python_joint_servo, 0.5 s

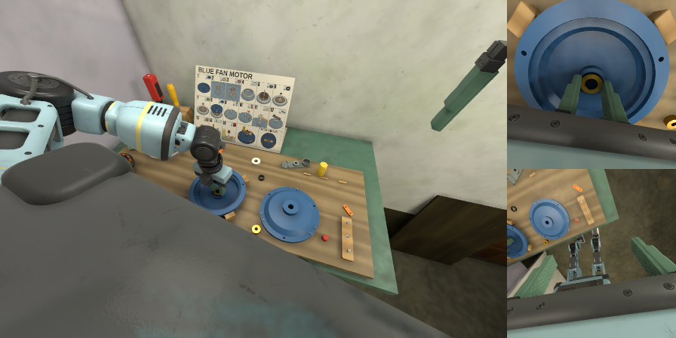R joints 122 32 -70 98 -68 116 -106, 405 -150 432, 0 0 -100, 0 -100 0, 110. L joints 105 62 -118 121 77 -67 61, 363 303 50, -1 0 -100, 0 -100 0, 30. Torso joints 493. Base. Camera 114 36 572, 57 30 -77, 46 -89 0
right.servo_j([2.122, 0.560, -1.226, 1.716, -1.191, 2.017, -1.847])
right.gripper.move(0.110)
left.servo_j([1.835, 1.081, -2.067, 2.103, 1.337, -1.170, 1.066])
left.gripper.move(0.030)
torso.move(0.493)
base.move(0.000, 0.000, 0.000)

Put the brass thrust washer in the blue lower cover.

left.servo_j([1.823, 1.077, -2.069, 2.097, 1.326, -1.159, 1.067])
left.gripper.move(0.026)
